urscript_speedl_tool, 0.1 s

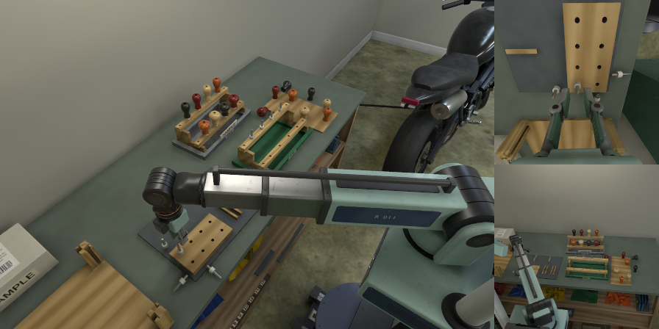R -200 769 429, 0 100 0, 82 0 -58, 24. Base. Camera 1732, -1 74 68, 100 1 0

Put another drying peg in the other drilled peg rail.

speedl(in_tool([-0.012, -0.006, 0.010, 0.00, 0.00, 0.00]), a=5)
rq_move(192)
set_base([0.000, 0.000, 0.00])
